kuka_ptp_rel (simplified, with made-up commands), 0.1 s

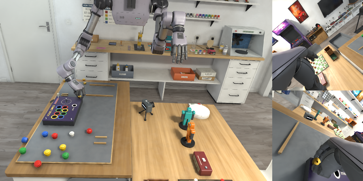R joints 2 24 79 61 -75 -83, 389 -345 952, -1 0 -100, 33 94 -1, 18, tips 15 31 124, 22 63 126, 5 64 125, -12 41 57, -27 39 52. L joints 40 -3 105 -3 -108 -1, 589 256 1362, 0 0 -100, -100 0 0, 96, tips 15 12 123, 26 -105 124, 5 -106 125, -16 -106 122, -40 -102 103. Torso joints 747. Base. Camera 1650 2 1723, -87 5 -48, 1 100 7

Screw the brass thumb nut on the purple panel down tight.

R: PTP_REL {A1 -3.37, A2 -0.90, A3 3.40, A4 -4.94, A5 6.89, A6 11.93}
R: GRIP(2.7)
